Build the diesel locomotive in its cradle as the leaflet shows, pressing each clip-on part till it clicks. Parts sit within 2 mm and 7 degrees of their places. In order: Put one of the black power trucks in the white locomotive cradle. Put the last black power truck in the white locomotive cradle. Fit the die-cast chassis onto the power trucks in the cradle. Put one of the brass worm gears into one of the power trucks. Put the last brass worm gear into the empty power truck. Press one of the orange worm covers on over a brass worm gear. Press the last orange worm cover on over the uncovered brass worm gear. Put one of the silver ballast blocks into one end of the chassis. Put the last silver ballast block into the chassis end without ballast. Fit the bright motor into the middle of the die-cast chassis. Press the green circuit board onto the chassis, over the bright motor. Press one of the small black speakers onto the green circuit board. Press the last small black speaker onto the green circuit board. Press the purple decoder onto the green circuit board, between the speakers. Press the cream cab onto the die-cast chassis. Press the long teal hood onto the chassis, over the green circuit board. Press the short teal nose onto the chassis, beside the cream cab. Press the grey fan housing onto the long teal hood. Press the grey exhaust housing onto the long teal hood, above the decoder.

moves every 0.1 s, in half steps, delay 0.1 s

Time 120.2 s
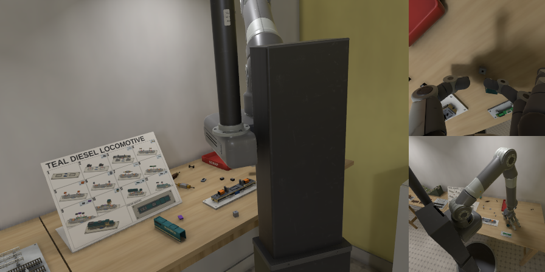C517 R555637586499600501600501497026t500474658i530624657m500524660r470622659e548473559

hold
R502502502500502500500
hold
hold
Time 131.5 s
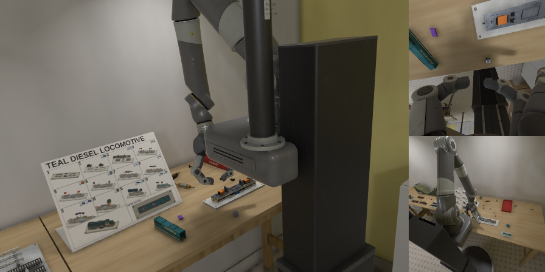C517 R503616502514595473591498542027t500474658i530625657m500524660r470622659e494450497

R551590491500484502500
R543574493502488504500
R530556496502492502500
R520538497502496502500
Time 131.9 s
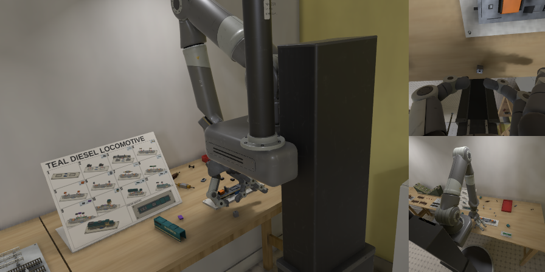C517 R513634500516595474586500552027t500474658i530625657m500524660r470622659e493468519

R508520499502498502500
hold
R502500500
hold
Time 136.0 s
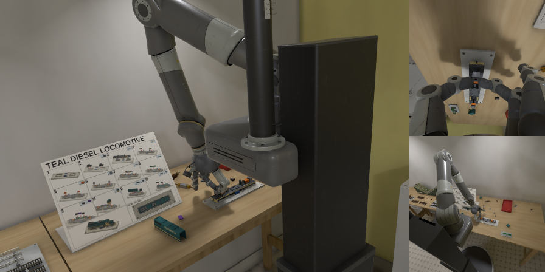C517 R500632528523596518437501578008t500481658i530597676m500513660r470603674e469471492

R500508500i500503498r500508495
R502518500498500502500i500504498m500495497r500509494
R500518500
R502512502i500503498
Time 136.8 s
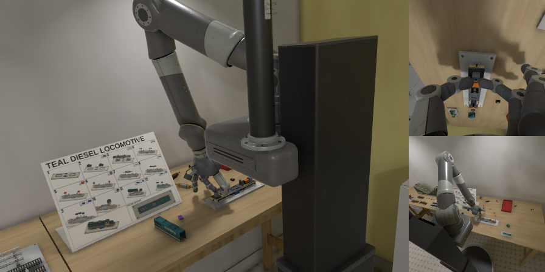C517 R500635528523596517437501578009t500481658i530602673m500513660r470608670e469474495

Rt500506498i500495502m500491496r500501499
Rt500506497i500497502m500490495
Rt500507497i500498501r500503498
Ri500498501
Rt500506498m500491496
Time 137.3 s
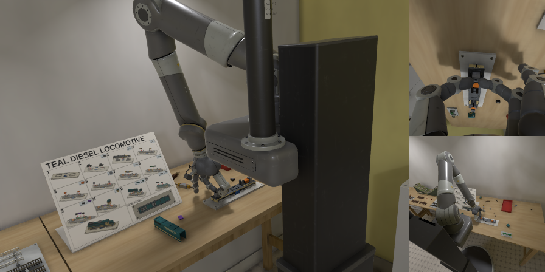C517 R500635528523596517437501578009t500481658i530596676m500513660r470604673e469474495

Rt500502499i500501500m500496498r500502499
R500500500t500499500m500501500r500501500
Rt500498500m500502500
R500498500t500496500m500504500
R500496500t500495500m500505500
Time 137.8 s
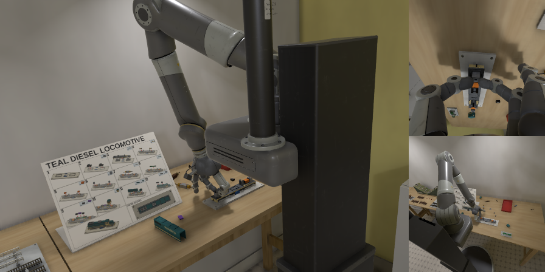C517 R500635528523596517437501578010t500481658i530597676m500514660r470604673e469474494

R502494500t500494500i500512494m500509500r500509494
R500486502500504502500t500496500i500517490r500508495
R497476508498508502500i500520487r500513490
R488476523496520504500r500508494
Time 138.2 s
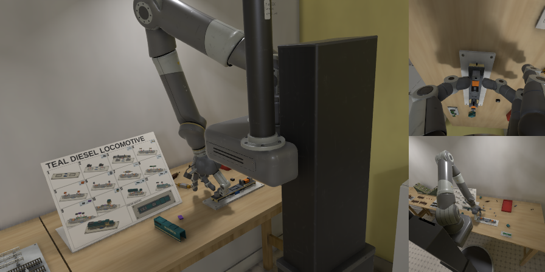C517 R500633528522596517438501578024t500475658i530606671m500522660r470609669e470472494

R479482541491534509500i500511491r500509493
R468492562489548513500i500507494r500509493
R459502579489556517500e580504596
R452512585491560519500r500504496e568520589
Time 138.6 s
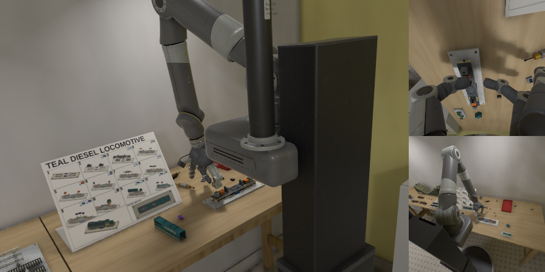C517 R495630536519598507458502591027t500474658i530622659m500524660r470621661e483466507

R446518583495560522500i500501499e555532576
R441522576499558518500i500501499r500504497e530536554
R435522568501554514500r500503497
R430520557503548510500
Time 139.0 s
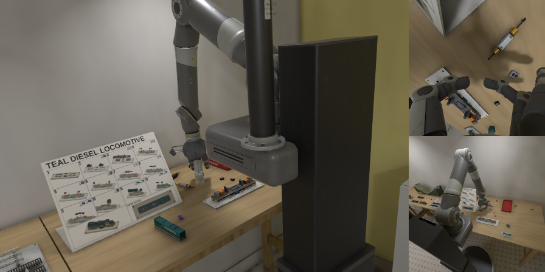C517 R483633554507600497502503600027t500474658i530624657m500524660r470622660e493472522

R431520547506544506500
R442516534508534505500
R459514519506522502500
R477508508504512502500
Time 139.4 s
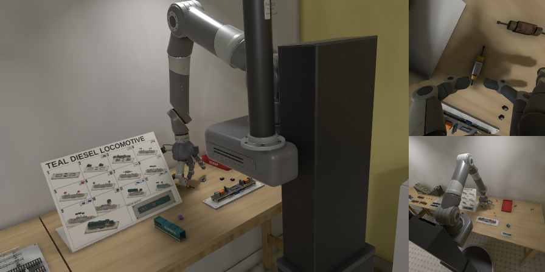C517 R468637564501600498534501594027t500474658i530624657m500524660r470624657e487481524

hold
R498500500
hold
Rt500501500m500499500
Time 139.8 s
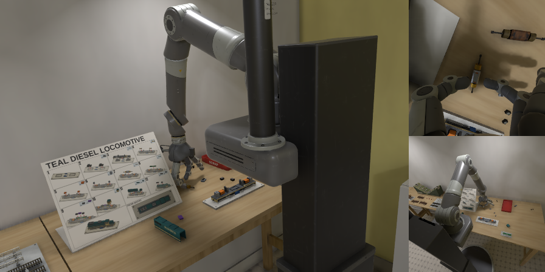C517 R465638566500600500539500592027t500474658i530624657m500524660r470624657e485482523

R500504498t500505500m500495500
R502512498
R500516500t500504500m500495500
R500512502t500504500m500495500
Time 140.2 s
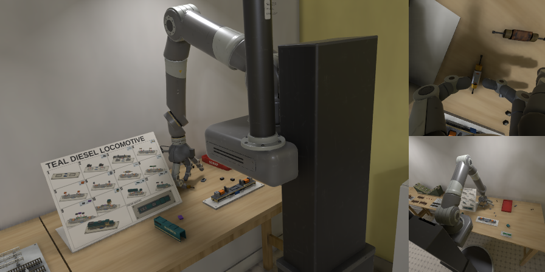C517 R465640565500600500539500592020t500477658i530624657m500520660r470624657e485483523

R502508500500502500500m500495500
R502508500t500503500m500495500
Rt500504499m500495500
Rt500500499m500499500
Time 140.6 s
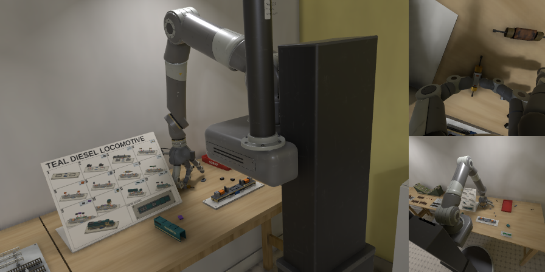C517 R466642565500600500540500592011t500480658i530624657m500515660r470624657e485485524

Rt500503498i500498502m500495497r500498502
Rt500505496i500493506m500490494r500493506
Rt500508496i500493506m500488493r500493506
Ri500492506r500492506
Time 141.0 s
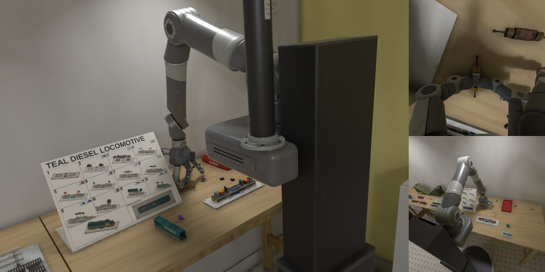C517 R466642565500600500540500592009t500481658i530622659m500513659r470622659e485485524

Rt500509496i500492506m500487494r500492506
Ri500492506m500487493r500492506
Ri500492505r500492505
R502494500500496500500i500492505r500492505
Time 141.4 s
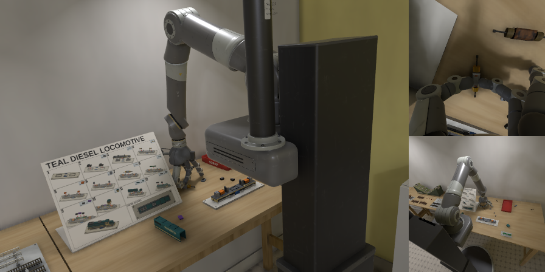C517 R465642565500600500540500592008t500481658i530612667m500513660r470612667e485485524

R508484501502494498500i500492505r500492505
R522474498502484498500i500492505r500492505
R543468491504468498500i500492504r500493504
R567464483504454500500
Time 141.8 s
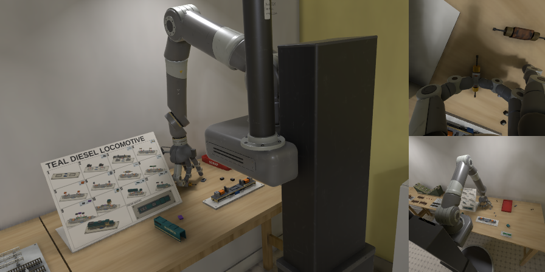C517 R468639565501600501534499594008t500482658i530603673m500513660r470602673e486482524

R590468468500446500500
R603472457498442500500i500497501
R606476451496440502500
R606480447496442502500
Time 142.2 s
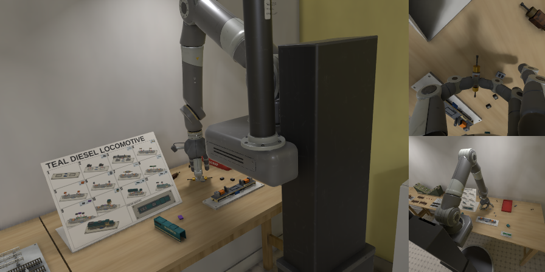C517 R486632559500600503494497600008t500482658i530596676m500513660r470598675e501470526

R604484447496444500500
R592492448496448498500
R575502451496456498500
R553512461498470498500
